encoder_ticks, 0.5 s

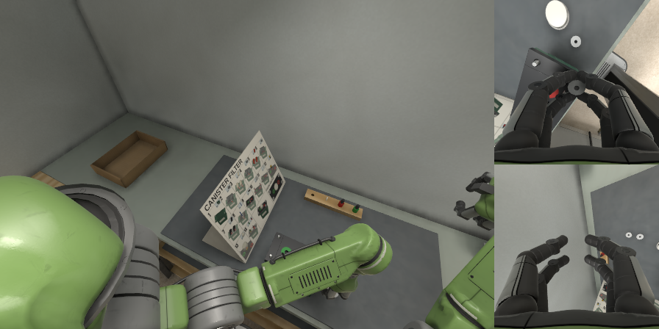R joints 12 -5 71 79 131 133 -49, 588 -305 1218, 63 -13 -77, -75 16 -64, 25, tips 18 -20 147, 18 20 146, -18 20 147, -18 -20 147. L joints -46 -25 88 39 135 127 -150, 358 -92 959, -1 0 -100, -87 -49 0, 0, tips 19 7 146, 18 -7 146, -18 -7 146, -18 8 146. Torso joints 798. Base. Camera 104 35 1644, 60 31 -74, 46 -89 0
2185,1987,2859,2952,3539,3565,1488,25,18,-20,147,18,20,146,-18,20,147,-18,-20,147,1522,1764,3046,2487,3583,3494,344,0,19,7,146,18,-7,146,-18,-7,146,-18,8,146,798,0,0,2048

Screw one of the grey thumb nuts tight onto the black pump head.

2185,1987,2858,2953,3540,3564,1489,25,18,-20,147,18,20,147,-18,21,147,-18,-20,147,1522,1764,3049,2482,3585,3492,314,14,19,15,147,18,-15,146,-18,-16,147,-18,14,147,798,0,0,2048
